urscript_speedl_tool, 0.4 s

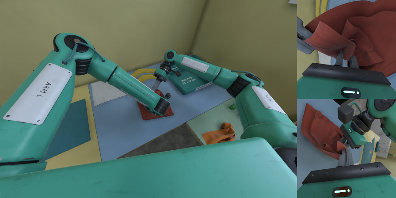R 33 446 416, -46 68 -57, -42 -73 -53, 3. L -10 538 394, -32 70 64, 32 71 -62, 19. Base. Head -8 52. Camera 586, 0 79 61, 100 0 0

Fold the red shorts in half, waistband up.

speedl(in_tool([0.000, 0.000, 0.000, 0.00, 0.00, 0.00]), a=5) # right
rq_move(241) # right
speedl(in_tool([-0.001, -0.002, 0.011, -0.02, 0.01, -0.01]), a=5) # left
rq_move(245) # left
set_base([0.000, 0.000, 0.000])
set_head([0.00, 0.00])
